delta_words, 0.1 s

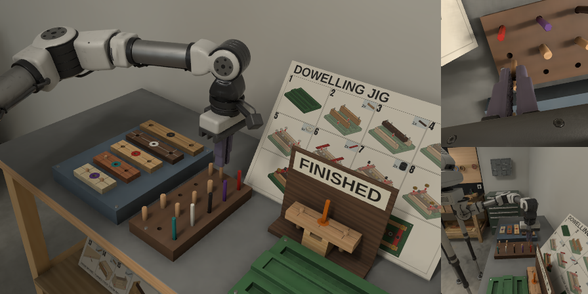R 30 510 749, -1 100 0, -63 -1 -78, 6. Base. Camera 571, 3 54 84, 100 -5 0

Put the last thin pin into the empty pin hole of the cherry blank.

R left 40 up 6 near 1 tipaway 0 close 6 B500500500
